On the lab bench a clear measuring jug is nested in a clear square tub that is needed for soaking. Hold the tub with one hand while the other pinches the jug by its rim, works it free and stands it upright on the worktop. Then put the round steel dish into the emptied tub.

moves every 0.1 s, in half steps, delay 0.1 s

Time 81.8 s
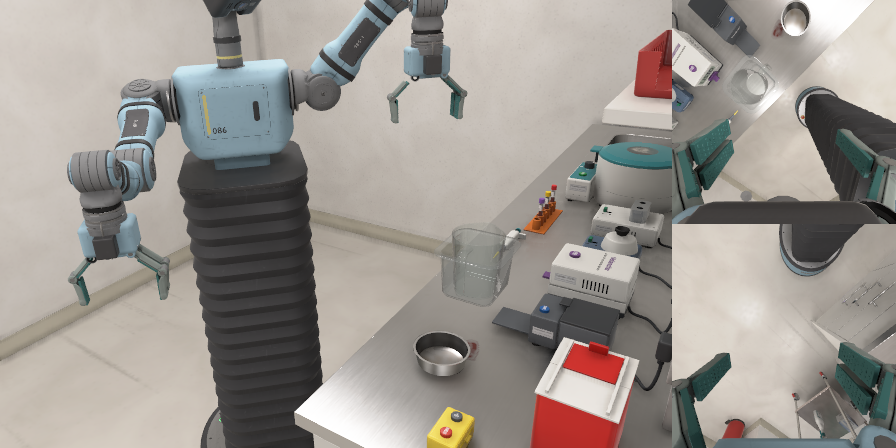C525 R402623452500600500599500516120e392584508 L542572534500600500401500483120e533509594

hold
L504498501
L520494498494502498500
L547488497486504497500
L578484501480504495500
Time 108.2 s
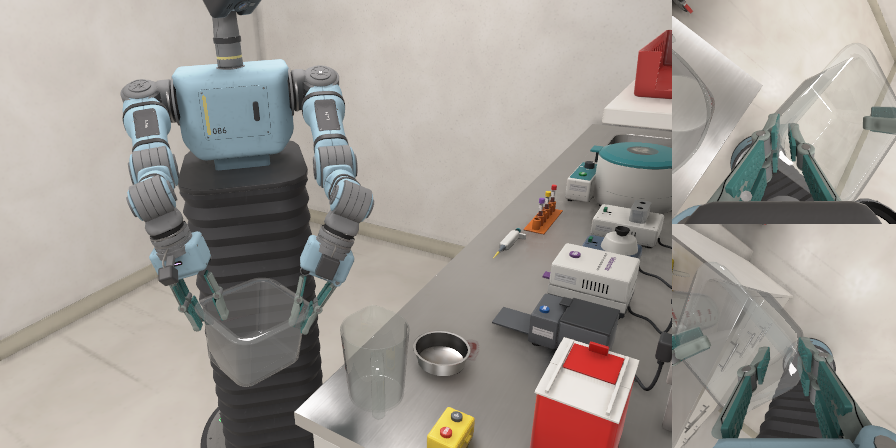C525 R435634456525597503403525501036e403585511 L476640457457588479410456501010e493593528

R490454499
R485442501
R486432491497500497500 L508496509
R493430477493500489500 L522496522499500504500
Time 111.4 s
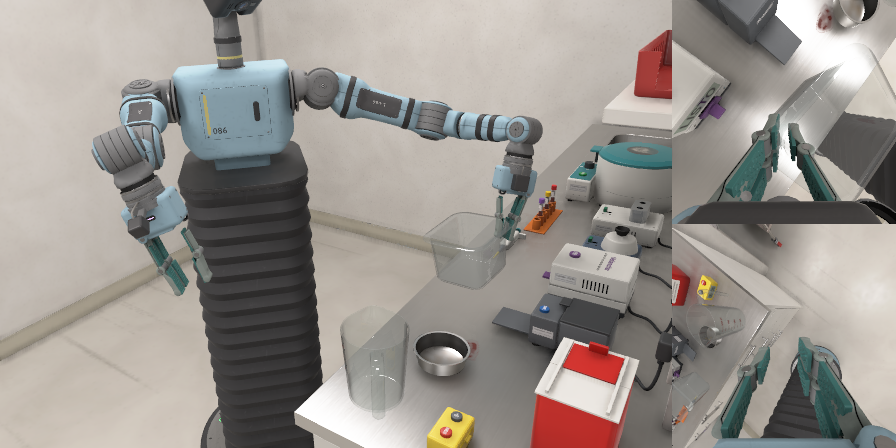C525 R432611449533594496406533499035e399573508 L590642540482596478402481497010e555588593

L508532507
L514528503
L516526501
L519526500
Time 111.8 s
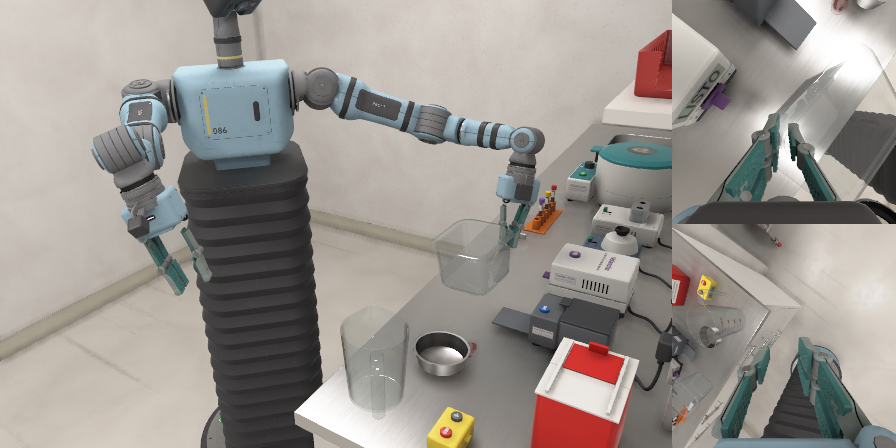C525 R432611449533594496406533499035e399573508 L593649542481596478402480497010e554590587

L515520499
hold
L504502499
hold
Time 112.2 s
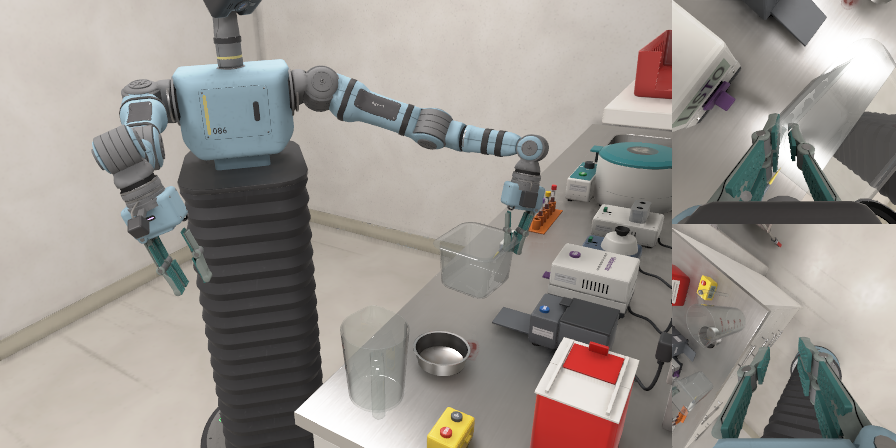C525 R432611449533594496406533499035e399573508 L596652542482596479402480497010e553590583

hold
hold
hold
R499500497
hold
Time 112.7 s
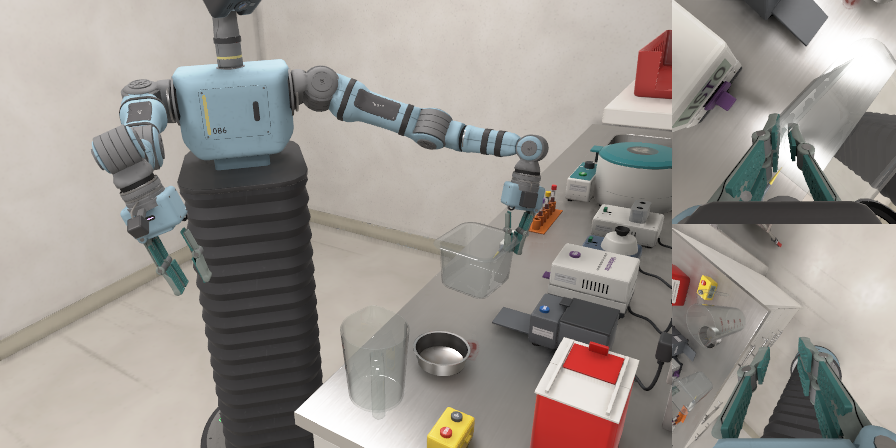C525 R432611449533594496406533499035e399572508 L596652542482596478402481496010e553590583

hold
hold
L500500500501500498529
hold
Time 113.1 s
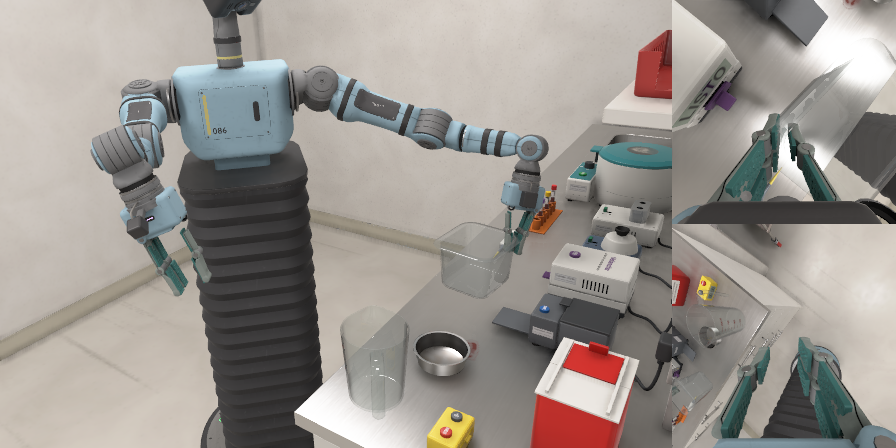C525 R432611449533594496406533499035e399572508 L596652542482596479402481496010e553590583

hold
L500500500
hold
L500500500
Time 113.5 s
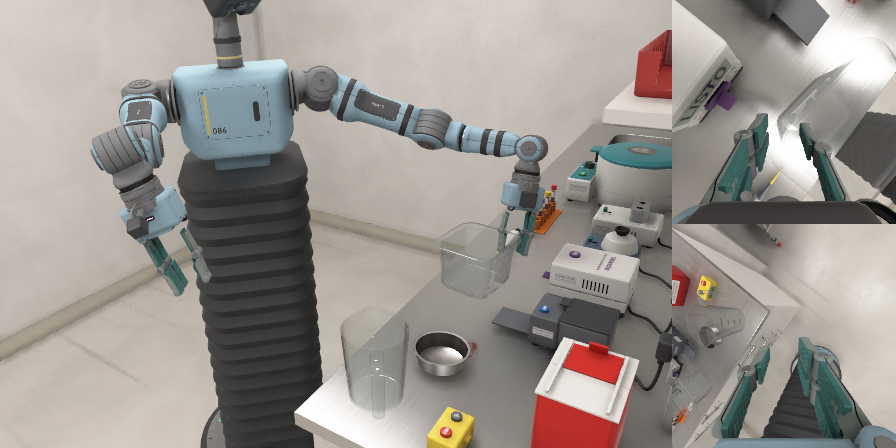C525 R432611449533594496406533499035e399572508 L596652542483596479402481496039e553591583

L501488503
L503470503
L503452505
L502442507
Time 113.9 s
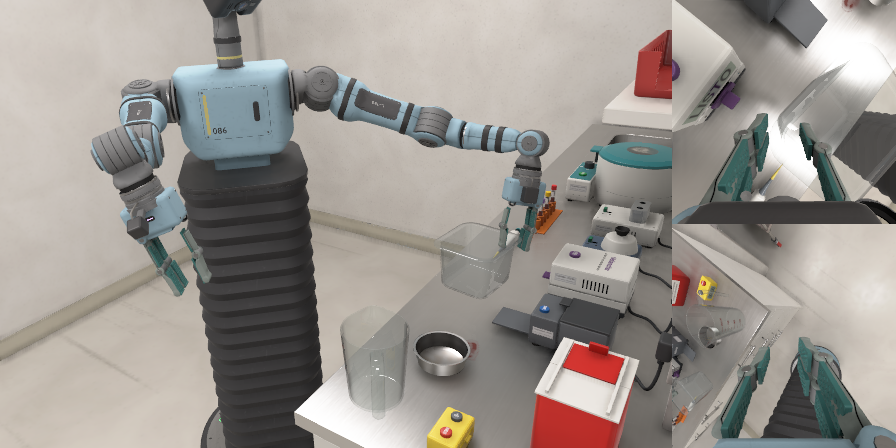C525 R432611449533594496406533499035e399572508 L596648542483596479402482496039e554590584

L492444493498508499500
L473454461499518497500
L454470436497528497500
L441484419497534495500
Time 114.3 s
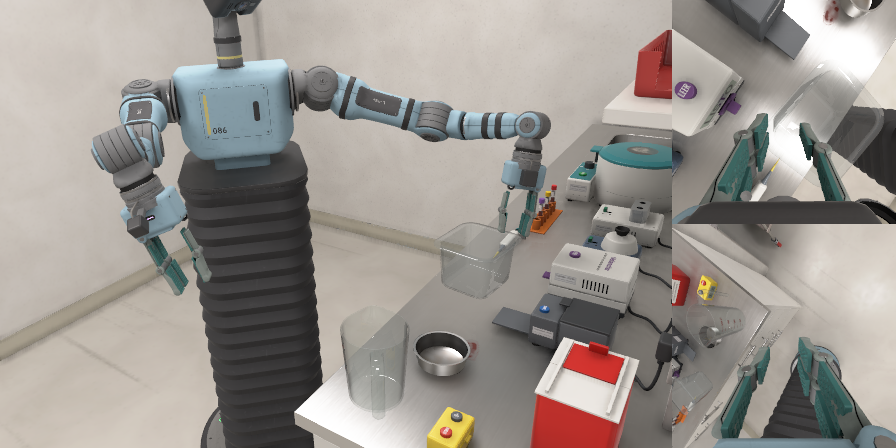C525 R432611449533594496406533499035e399572508 L593638538483597480401484505039e555587586

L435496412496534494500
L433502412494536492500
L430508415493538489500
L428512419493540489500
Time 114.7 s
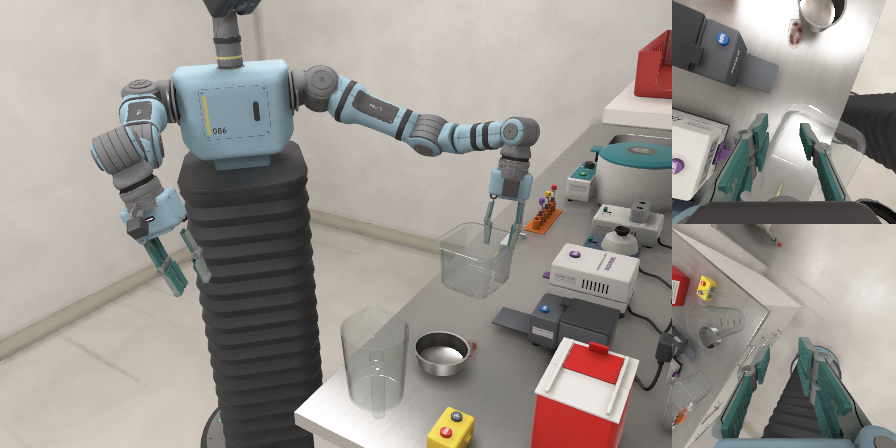C525 R432611449533594496406533499035e399572508 L578637518485597482406492534039e549594573

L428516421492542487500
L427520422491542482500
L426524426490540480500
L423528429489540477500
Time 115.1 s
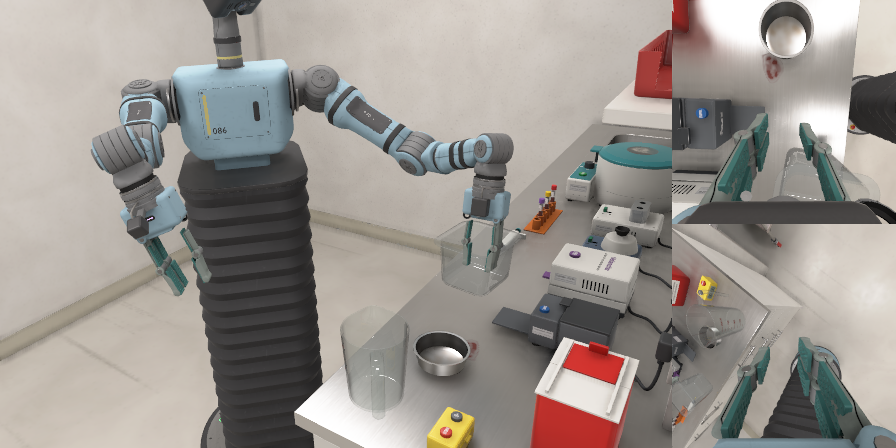C525 R432611449533594496406533499035e399572508 L563641501492598481421505561039e539603563

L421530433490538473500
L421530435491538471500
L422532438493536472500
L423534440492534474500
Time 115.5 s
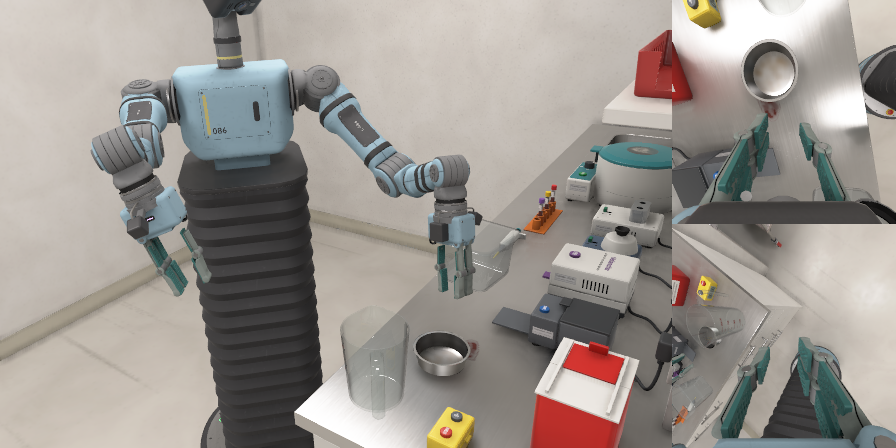C525 R432611449533594496406533499035e399572508 L546648487506597475444523579039e524612555

L436534451493528477500
L458530469495520484500
L478524484497512490500
L493512496
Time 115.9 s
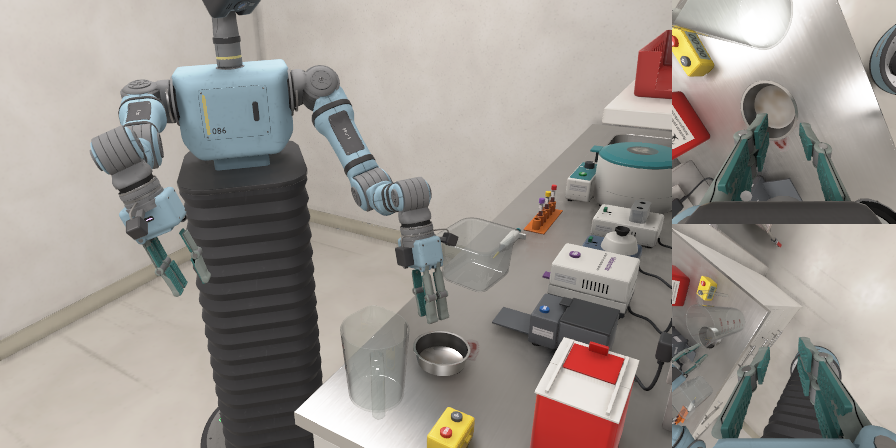C525 R432611449533594496406533499035e399572508 L536654479514595471460532586039e513617552

hold
hold
hold
hold
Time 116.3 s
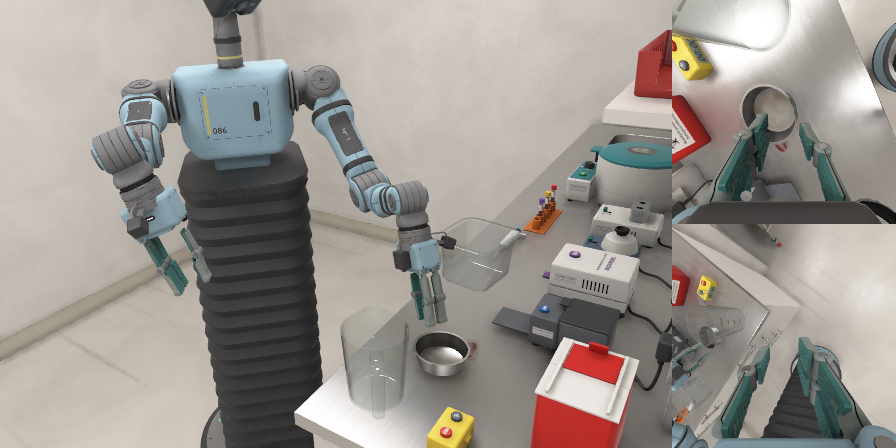C525 R432611449533594496406533499035e399572508 L536655479514595470461533586039e513617552

L500500500
L501500498
hold
hold
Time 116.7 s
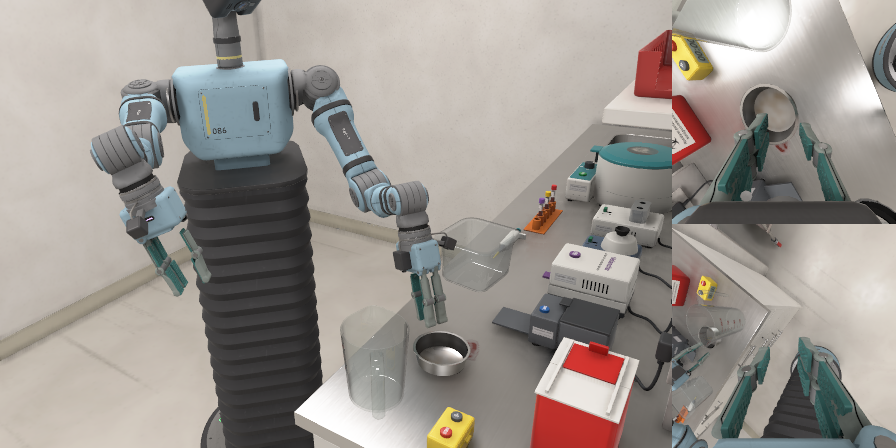C525 R432611449533594496406533499035e399572508 L536655479514595471461532586039e513617552

hold
L498516499505500491500
L498534499508500484500
L499542497507500485500
L498546499503500491500
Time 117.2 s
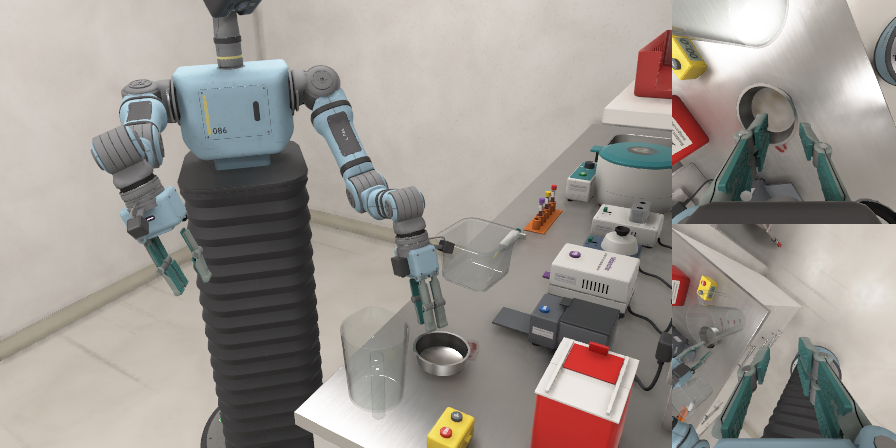C525 R432611449533594496406533499035e399572508 L536660479520594474463532587039e509618550

L498544499
L500538500
L500520500
L499506502
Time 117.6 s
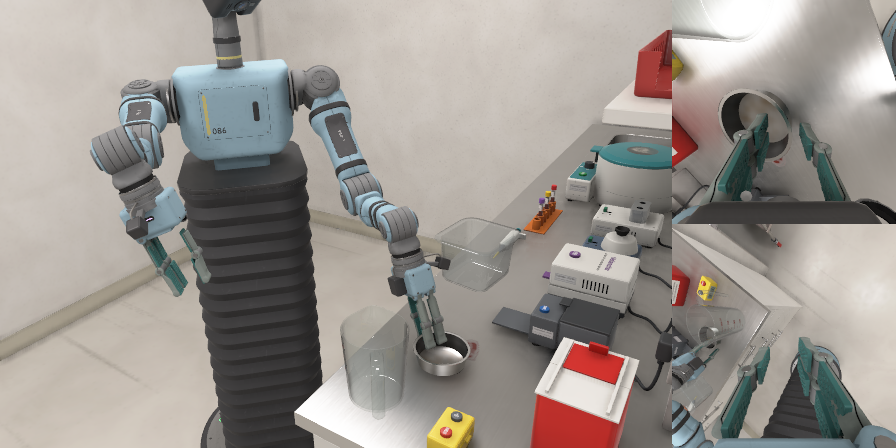C525 R432611449533594496406533499035e399572508 L536668478523594475464532588039e507619550

hold
L499500502500500500460
hold
hold
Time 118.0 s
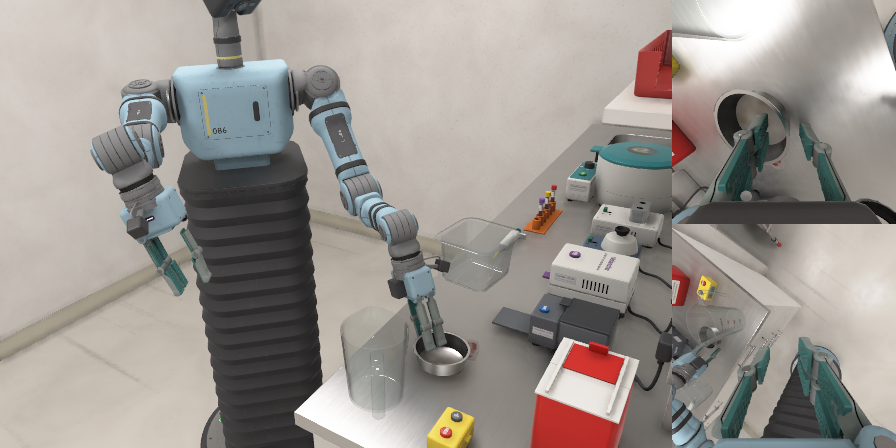C525 R432611449533594496406533499035e399572508 L536668478523594475464532587037e507619551

L500500500
hold
hold
hold
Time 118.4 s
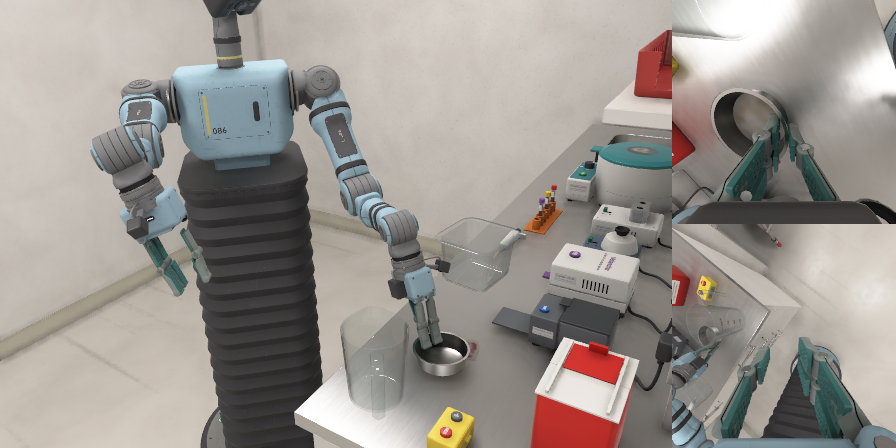C525 R432611449533594496406533499035e399572508 L536668478523594475464532587009e507619551

hold
L499480502
L504460508498498499500
L519442525496494499500
L536434548496488501500
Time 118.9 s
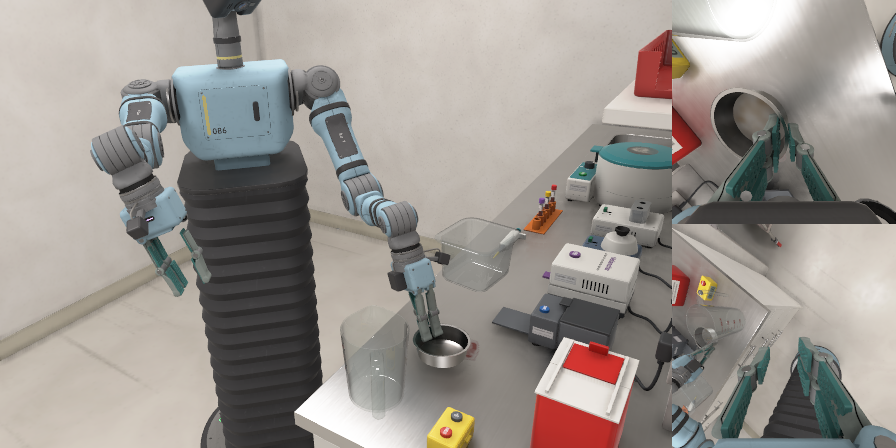C525 R432611449533594496406533499035e399572508 L537663480523594474463533587009e508619551

L547430567495484503500
L551432572495482503500
L553434575494480504500
L551436579494476504500
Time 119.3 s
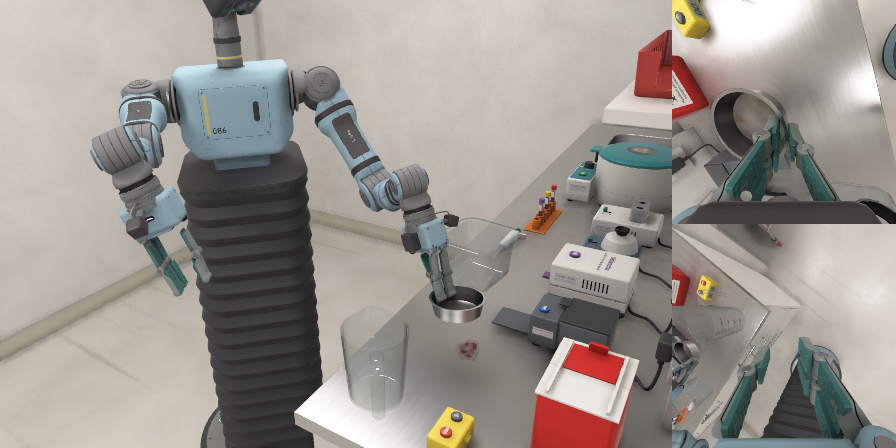C525 R432611449533594496406533499035e399572508 L546648493526592471453538579009e519621562

L548438582494468506500
L546438588493462508500
L541448590495456509500
L537458591499450510500
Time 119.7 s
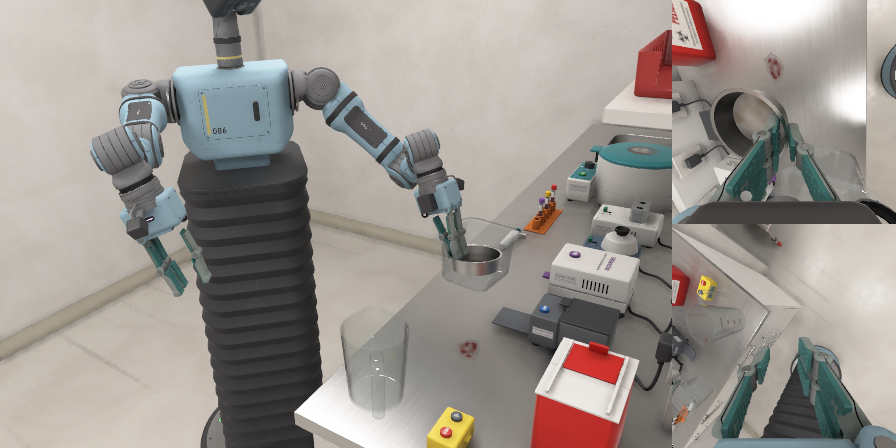C525 R432611449533594496406533499035e399572508 L556635511529591471434541563009e538614578

L530470586504446512500
L524482584509444511500
L521494581514444509500
L520500579516444508500
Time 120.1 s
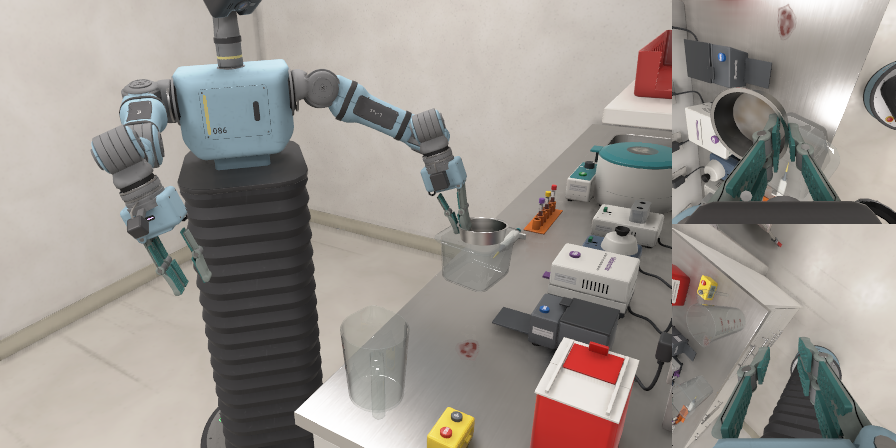C525 R432611449533594496406533499035e399572508 L561630529531594485412535534009e551598592

L521506581517446506500
L522510579518450504500
L517514561514460503500
L512516540510472501500
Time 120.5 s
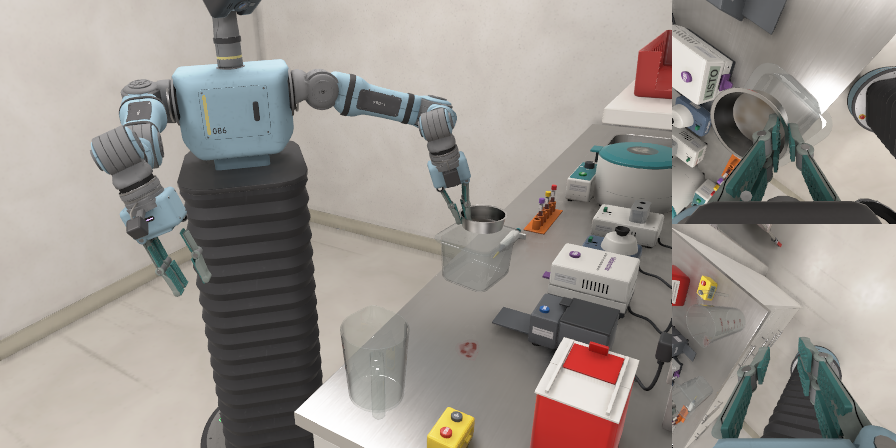C525 R432611449533594496406533499035e399572508 L566632544529595507404529503009e556585599

L506510521506484500500
hold
hold
hold
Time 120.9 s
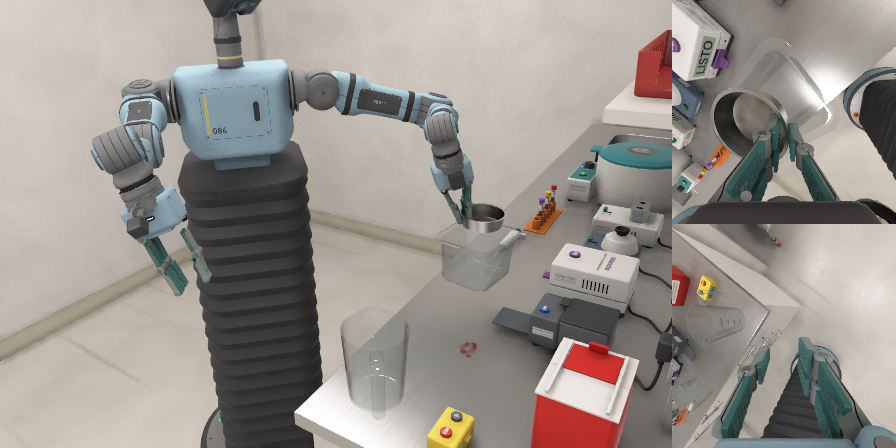C525 R432611449533594496406533499035e399572508 L567634548528595513404529494009e556584600

L497518501501500503500
L497536501500500506500
L499546502498498512500
L498550499499500516500
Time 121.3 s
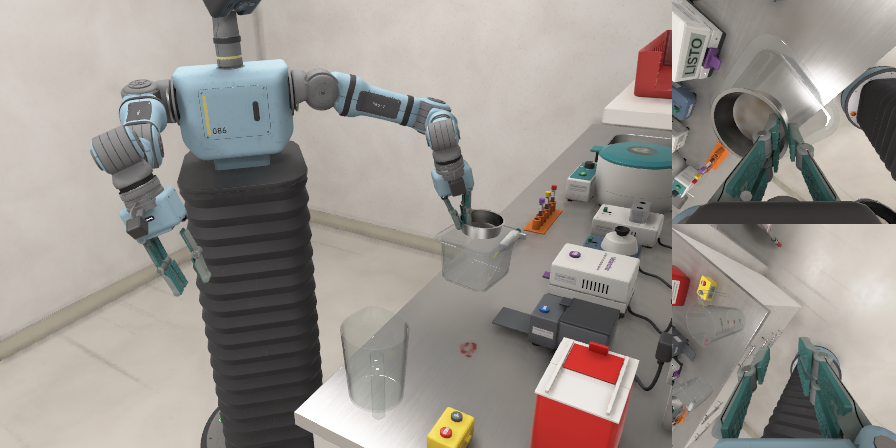C525 R432611449533594496406533499035e399572508 L566641549522597513403523494009e555588601

L497550497498500518500
L496552499497500516500
L498554499498500512500
L498552499497500508500
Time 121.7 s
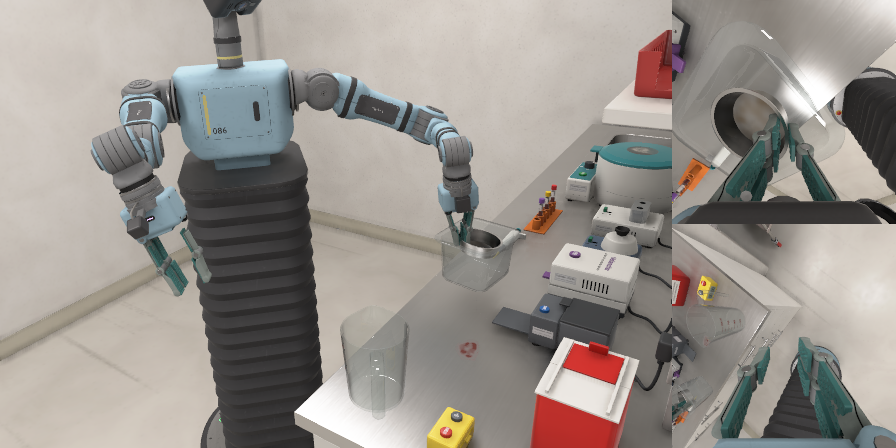C525 R432611449533594496406533499035e399572508 L566652548510599513401511493009e552595601

L498546499498500506500
L498540499
L500532500
L500524500500500500500
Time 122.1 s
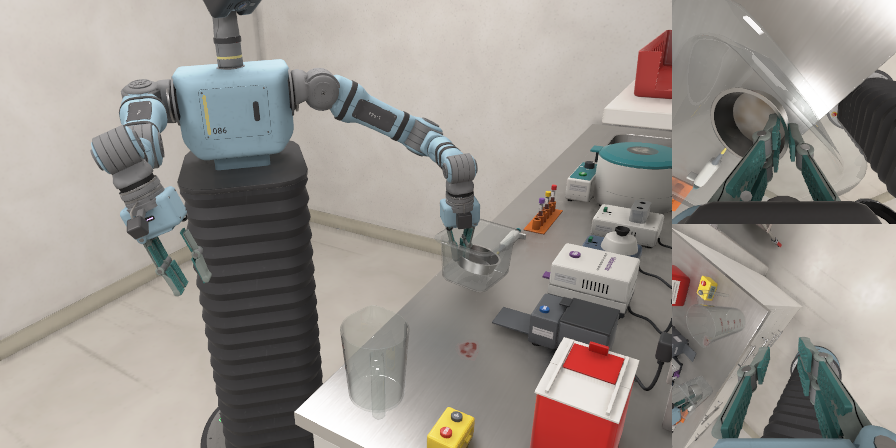C525 R432611449533594496406533499035e399572508 L566660548507599512401508493009e550600600

L498518499
L498514499
hold
hold
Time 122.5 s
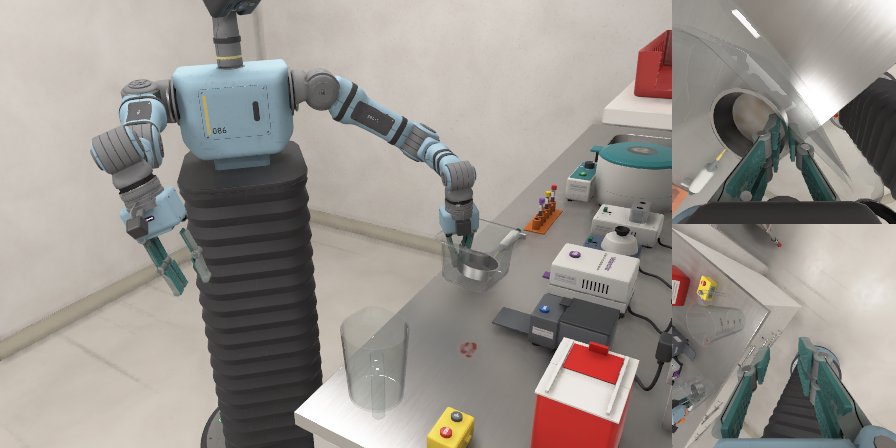C525 R432611449533594496406533499035e399572508 L566664548508599512401509493009e548604600

hold
L502500501500500500500
hold
hold
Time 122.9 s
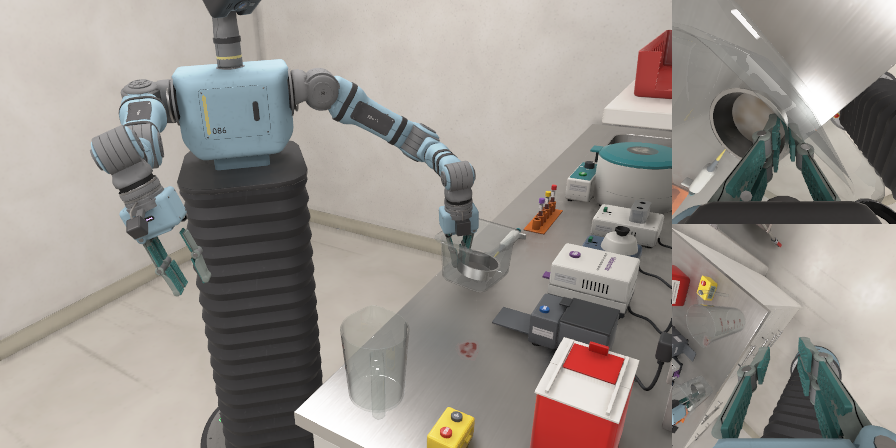C525 R432611449533594496406533499035e399572508 L566664548508599512401509494009e548604600

hold
L500500500500500500515
hold
hold
hold
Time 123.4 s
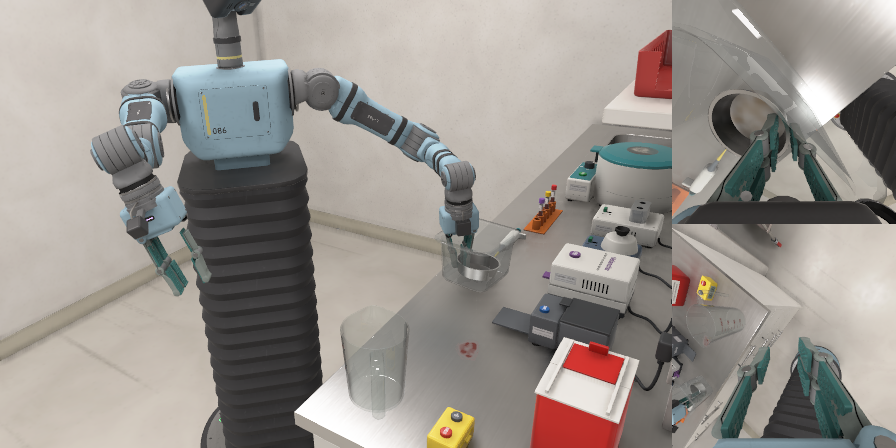C525 R432611449533594496406533499035e399572508 L566664548508599512401509494020e548604600

hold
L498486499499500502500
L497468501
L499450502
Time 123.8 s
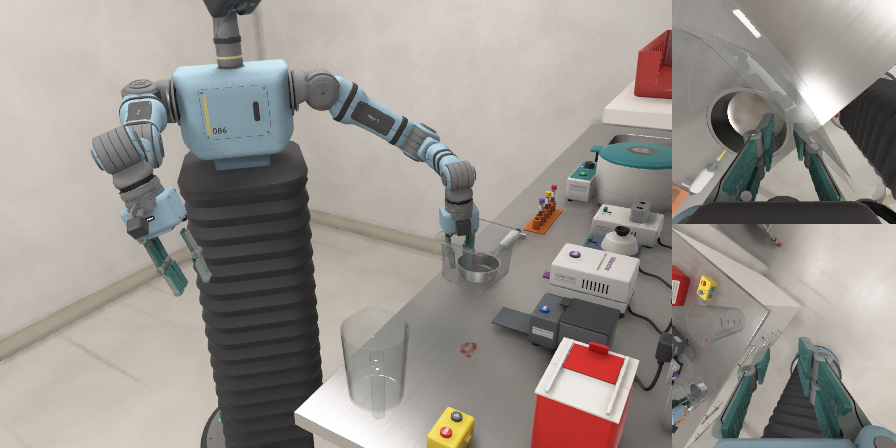C525 R432611449533594496406533499035e399572508 L566663548508599512401509493024e548603600

L499440502
L500432500
L500432500501500503500
L503430499
